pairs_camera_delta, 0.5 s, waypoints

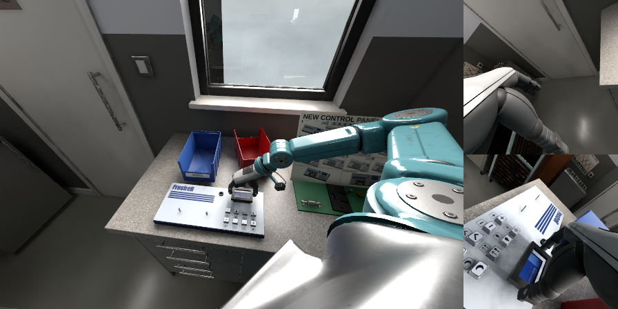R 40 146 596, 0 75 66, -99 -9 10, 51, tips 15 2 124, 15 91 126, 6 44 63. L -485 141 162, 0 75 66, 60 53 -60, 96, tips 15 12 123, 21 -106 124, 4 -106 125. Base. Head -37 41. Camera 565, 0 -75 -66

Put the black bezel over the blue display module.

R: position x=+1 y=+4 z=+3 rotation rx=-0.4 ry=-0.7 rz=+0.8 grip=-15 thumb thumb_x=+1 thumb_y=+13 thumb_z=+1 index index_x=+1 index_y=-13 index_z=+1 middle middle_x=+0 middle_y=+0 middle_z=+0 | L: position x=+0 y=+1 z=+0 | base forward=+0 left=+0 turn_left=+0.0 | head pan=+0.5 tilt=-0.1
